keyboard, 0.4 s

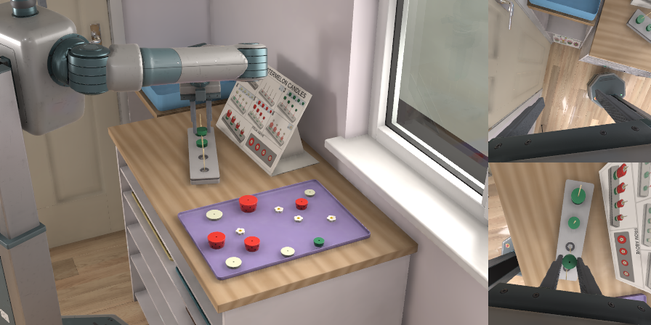R -153 1096 2116, 0 100 1, 100 0 10, 35. L -746 804 2424, 0 100 0, 73 0 -69, 128. Base. Camera 1238, -1 50 86, 100 1 0

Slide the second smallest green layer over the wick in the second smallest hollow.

R> a1 f7 w10 x6
